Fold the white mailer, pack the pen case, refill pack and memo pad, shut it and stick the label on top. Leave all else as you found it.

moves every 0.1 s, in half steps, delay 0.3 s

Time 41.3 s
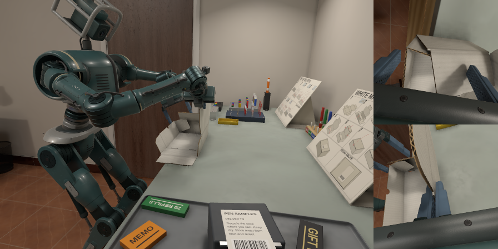C516 R516546482519557580597499478002e438536414 L495573530542590491588457480104e476529609

L513498494
L511498495498502501488
L513498494
L511502495499500503500
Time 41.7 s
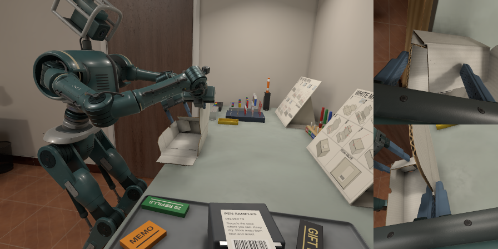C516 R516546482519557580597499478002e438536414 L496573529541591491588458479081e477529608

L510514483505500514500
L507530476505502525500
L506540481507502532500
L504544495507500534500
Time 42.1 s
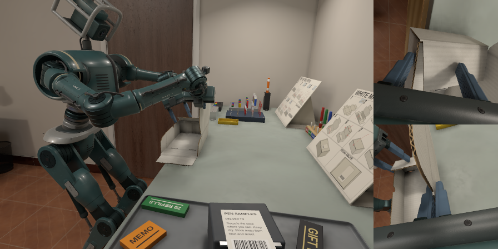C516 R516546482519557580597499477002e438536414 L498573528540591491589459479071e478529606

L504546509507500532500
L505544521505500525517
L497532521504504517500
L489516520503510508517
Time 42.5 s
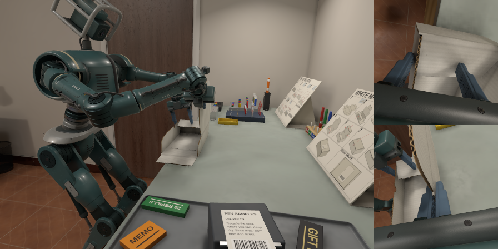C516 R516546482520557580597499477002e438536414 L498580525518598496596481477071e479532601

L492506517504520502500
L500504517504530502500
L505502518504536502500
L508502519504536502500
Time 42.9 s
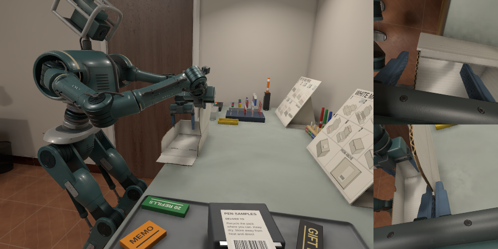C516 R517546482520557580597499477002e438536414 L497584528508600497595491471091e478533603

L510502518504538502500e498488511
L511502517504538502500e498488511
L513500515503538501500e498490508
L515500514503536501497e498492508
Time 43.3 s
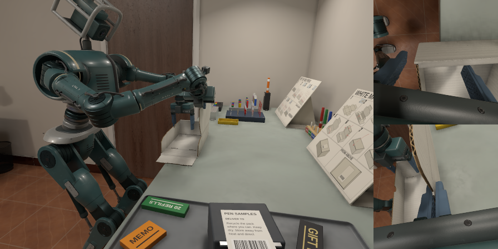C516 R517546482520557580597499477002e438536414 L498584531507600498584493447091e477531605

L516502513503536501500
L517504510504538502491
L519504506504538502500
L518506502504538502492
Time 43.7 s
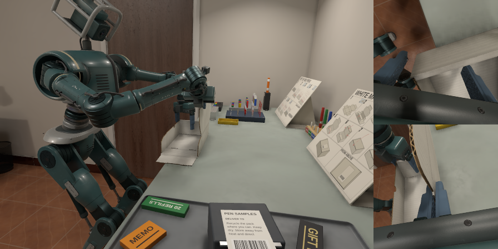C516 R517546482520557580597499477002e438536414 L500584533506600498569495427089e477530607

L519506499503538501500
L517508496503538501493
L517508493503536501500
L515510494501538502494
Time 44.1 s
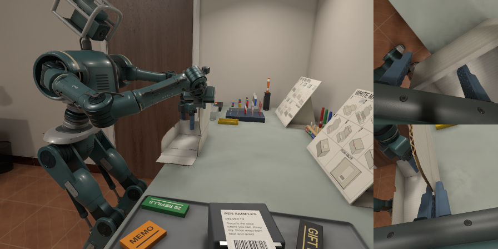C516 R517546482519557580597499477002e438536414 L504585534503600499542497409073e478529606

L514508493501538502500
L513510491501538502495
L513510491501538502500e508494483
L512512492501536502492
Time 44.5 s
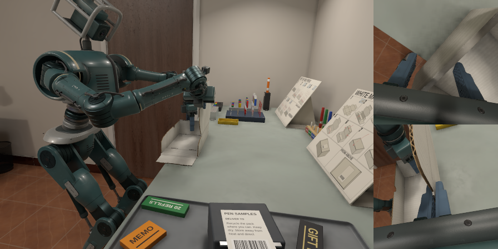C516 R517546482519557580597499477002e438536414 L507586533502600499515499401061e479530603

L510514490503534501500
L509518492503528501484
L505514497501516502500
L503508505500506500477
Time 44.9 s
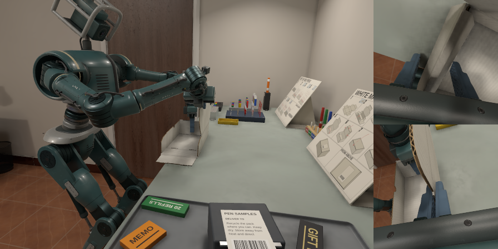C516 R517546482519557580597499477002e438536414 L509588531501600499487499401048e480529600

L503502508
L502502511500500500490
L502502511503498501490
L503502512504498499490
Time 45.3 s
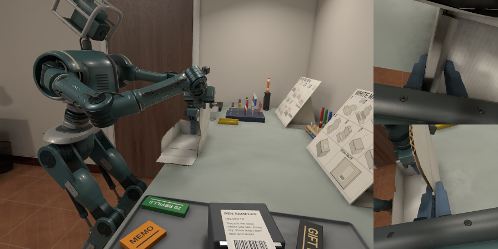C516 R517546482519557580597499477002e438536414 L510589531500600499476499403028e480530600

L504502509504500499490
L503504508504500499490
L502504506504500499490
L501504504503498501491
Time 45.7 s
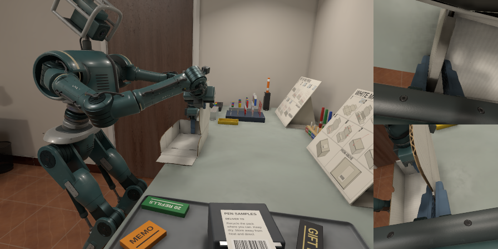C516 R517546482519557580597499477002e438536414 L510589532500600498477498403020e480530601

L502504503503498501492
L501504502503500501493
L501504502503500498493
L500504500502500499493
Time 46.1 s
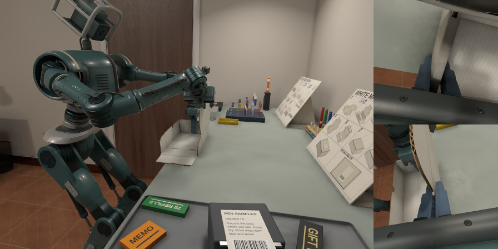C516 R517546482519557580597499477002e438536414 L510589532500600499477499403014e480530601

L501504497502500499495
L501504497501500502495
L501504497500500500505
hold
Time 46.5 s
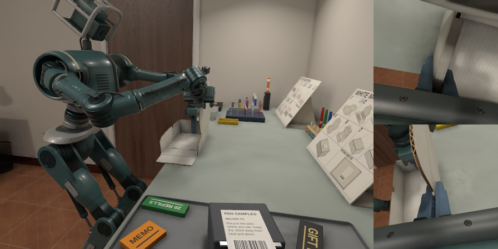C516 R517546482519557580597499477002e438536414 L511589533500600499477500403010e480530601

hold
hold
L501498497499500498500
L506494498497498488500
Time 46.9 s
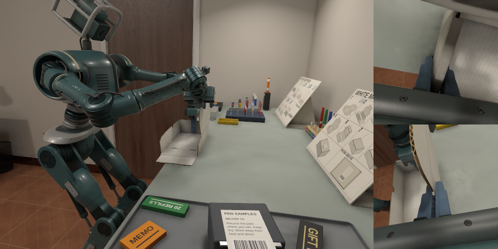C516 R517546482519557580597499477002e438536414 L511590533501600500476500403014e480530601

L511488498495498475500
L513486498492500467500
L514486495491500465500
L515492497492500467500
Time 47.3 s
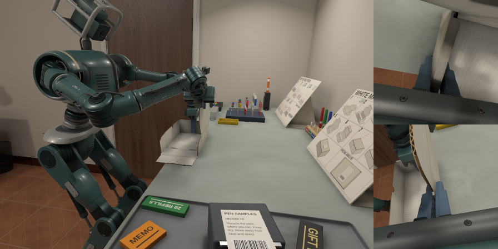C516 R517546482519557580597499477002e438536414 L511589532507600499477500403014e479529603

L517496496493500466500e492498517
L518498495495500467500
L520498494495500467500
L519500496493500466500
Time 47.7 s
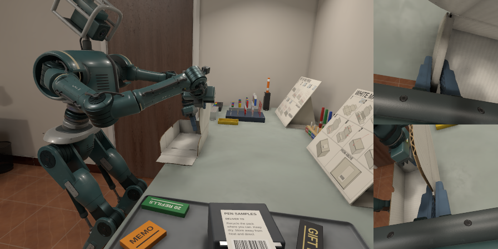C516 R517546482519557580597499477002e438536414 L514586532532595493477500403014e477529608

L517500496495502467486
L511504495496502481500
L506506498
hold
